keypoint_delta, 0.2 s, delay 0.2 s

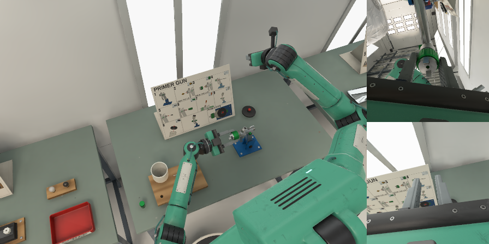R 280 733 805, -24 63 74, 95 0 31, 26. L 219 1006 579, 93 -1 36, -34 -37 86, 39. Base. Camera 1180, -1 84 55, 100 1 0

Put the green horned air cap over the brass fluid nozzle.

R499500500 L507500503503505491497497508 B500500500
